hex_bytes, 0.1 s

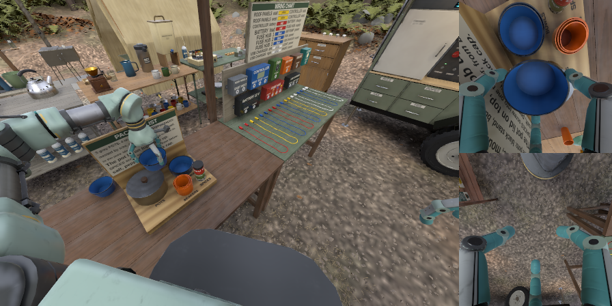R 464 327 110, 0 100 0, -13 0 99, 77, tips 0 -47 147, 41 24 146, -40 23 146. L -328 473 452, 0 100 -1, 80 -1 -60, 103, tips 0 61 147, 51 -29 147, -52 -29 147. Base. Head 13 45. Camera 673, 0 71 70, 100 0 0

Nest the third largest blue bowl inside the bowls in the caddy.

8008008008008008007398008008008008008008008008008EB810881805802853602800800800800800800800800800800800800800800
